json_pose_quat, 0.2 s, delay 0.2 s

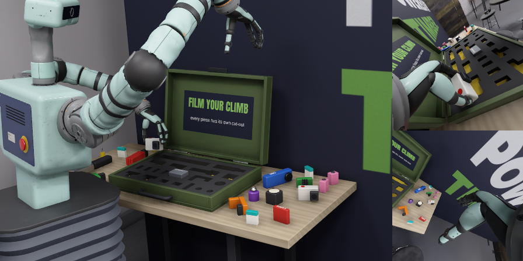R 377 -445 526, 0 0 -100, 100 0 0, 81, tips 13 -10 103, 18 89 104, 3 90 105. L 485 184 116, -15 -14 -98, -43 90 -6, 59, tips 12 -4 105, 17 -77 108, 4 -73 105. Base. Camera -648 -1624 780, 57 77 -29, 79 -61 -6
{"right": {"position": [0.377, -0.445, 0.526], "rotation": [0.001, 0.707, 0.707, 0.000], "gripper": 0.081, "thumb": [0.013, -0.010, 0.103], "index": [0.018, 0.089, 0.104], "middle": [0.003, 0.090, 0.105]}, "left": {"position": [0.485, 0.184, 0.116], "rotation": [0.090, 0.218, -0.970, 0.051], "gripper": 0.059, "thumb": [0.012, -0.004, 0.105], "index": [0.017, -0.077, 0.108], "middle": [0.004, -0.073, 0.105]}, "base": [0.000, 0.000, 0.000]}

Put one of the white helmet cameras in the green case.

{"left": {"position": [0.478, 0.156, 0.095], "rotation": [0.104, 0.142, -0.983, 0.049], "gripper": 0.044, "thumb": [0.014, -0.033, 0.101], "index": [0.017, -0.069, 0.107], "middle": [0.004, -0.064, 0.104]}}
